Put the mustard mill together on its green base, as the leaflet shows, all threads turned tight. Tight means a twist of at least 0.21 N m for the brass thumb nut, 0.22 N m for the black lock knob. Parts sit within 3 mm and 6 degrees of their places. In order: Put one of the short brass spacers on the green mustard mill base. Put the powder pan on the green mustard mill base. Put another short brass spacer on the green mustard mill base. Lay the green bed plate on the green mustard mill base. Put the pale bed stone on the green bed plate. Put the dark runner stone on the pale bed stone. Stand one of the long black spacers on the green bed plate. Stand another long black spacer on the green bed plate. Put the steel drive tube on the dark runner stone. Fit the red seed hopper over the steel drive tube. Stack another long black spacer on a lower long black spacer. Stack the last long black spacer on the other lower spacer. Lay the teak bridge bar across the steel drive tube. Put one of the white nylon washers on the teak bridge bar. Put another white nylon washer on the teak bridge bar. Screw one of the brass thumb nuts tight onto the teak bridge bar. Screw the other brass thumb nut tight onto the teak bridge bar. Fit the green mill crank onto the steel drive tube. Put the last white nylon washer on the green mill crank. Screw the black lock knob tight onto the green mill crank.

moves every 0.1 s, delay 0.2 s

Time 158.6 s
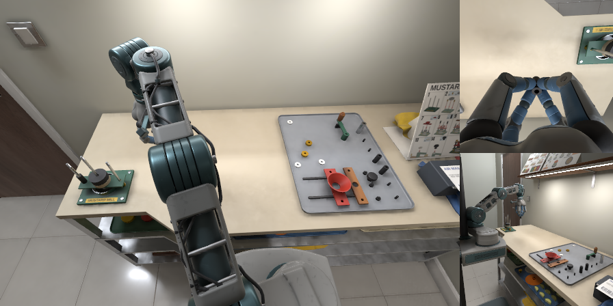C551 R445624366500600505428497569011t500485656i515500656m500515657r485500656e480573303 E497552

R446500488e473501509
R447500488
R449502488500499501500
R453505490500498501500
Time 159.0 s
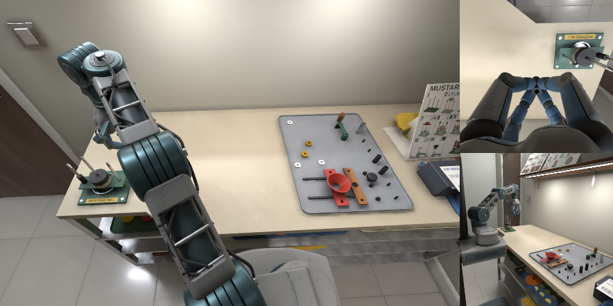C551 R422624360500600504427497568011t500485656i515500656m500515657r485500656e467575305 E497552

R466511493
R479515495
R490512497
hold
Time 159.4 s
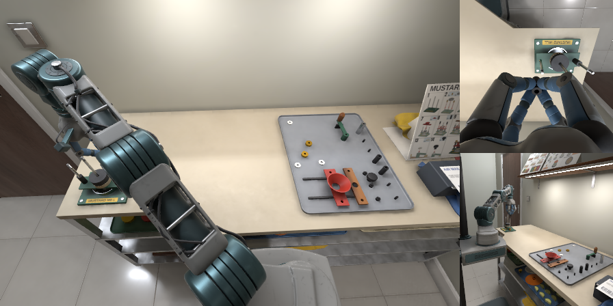C551 R403627356500600504426497567011t500485656i515500656m500515657r485500656e457579309 E497552

hold
hold
R501502499501500502500
R502504499502500503500i483499490m500481488r515499492
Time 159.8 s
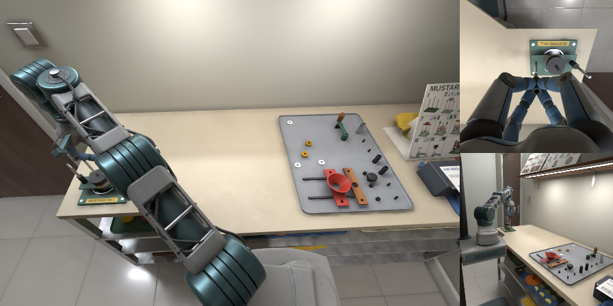C551 R400630355499600504426497567011t500485656i515500656m500515657r485500656e455582310 E497552

R502505498502500503500
R501505500
R500507501500500500500
R500507501
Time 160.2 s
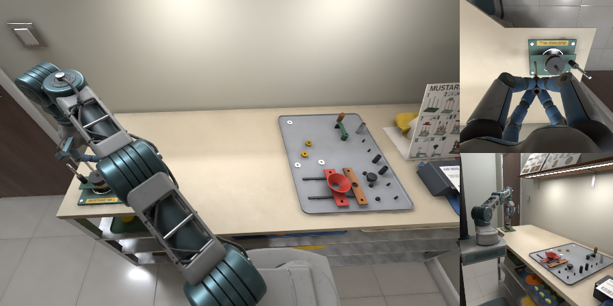C551 R400631355496600506426493567011t500485656i515500656m500515656r485500656e456583307 E497552

R500504500
hold
hold
R500509500
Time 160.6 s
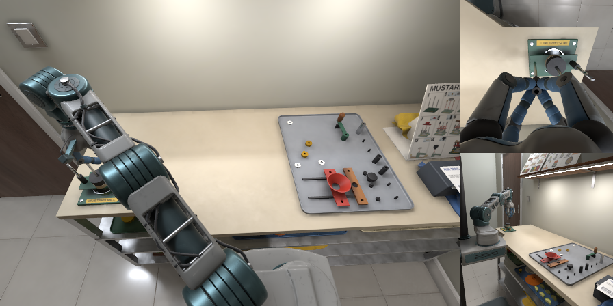C551 R400634355496600506426493567011t500485656i515500656m500515656r485500656e456585307 E497552

R500519500
R500526500
R501531500
R500531500
